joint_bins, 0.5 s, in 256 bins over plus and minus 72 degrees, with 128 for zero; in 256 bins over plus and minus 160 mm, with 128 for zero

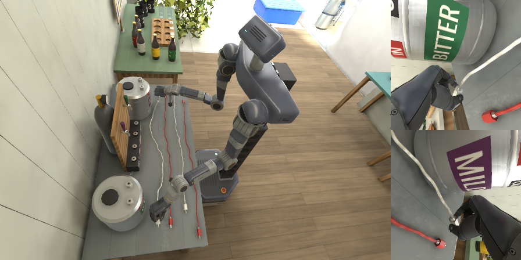R joints 7 1 14 88 -26 -42 -13, 462 -425 810, -2 -57 -82, 99 -11 6, 5, tips 16 34 124, 15 63 125, 7 44 66, -10 40 58, -21 39 53. L joints 42 10 -17 81 -15 -42 -25, 483 481 819, -2 57 -82, -100 -8 -4, 5, tips 16 -33 124, 16 -63 125, 7 -44 66, -10 -40 59, -21 -40 53. Torso joints 648. Base. Camera 458 699 1913, -17 -57 -80, -98 12 13

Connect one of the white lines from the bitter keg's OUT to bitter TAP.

126 111 123 153 139 122 159 0 129 127 128 128 130 129 128 129 126 128 128 128 128 129 127 126 131 133 147 145 105 146 0 128 128 128 128 128 128 128 127 126 127 127 127 128 127 127 128 128 128 128
